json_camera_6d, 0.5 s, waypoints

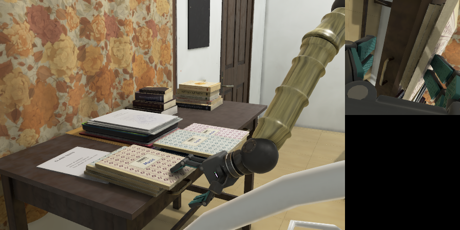R 38 190 889, -72 42 55, -47 -88 4, 93. Base. Camera 426, -1 -96 -27
{"arm": {"position": [0.038, 0.190, 0.889], "rotation": [-0.502, 0.232, -0.833, -0.474, -0.880, 0.041], "gripper": 0.093}, "base": [0.000, 0.000, 0.000]}

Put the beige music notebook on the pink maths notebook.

{"arm": {"position": [0.052, 0.195, 0.882], "rotation": [-0.503, 0.233, -0.832, -0.482, -0.875, 0.047], "gripper": 0.092}, "base": [0.000, 0.000, 0.000]}
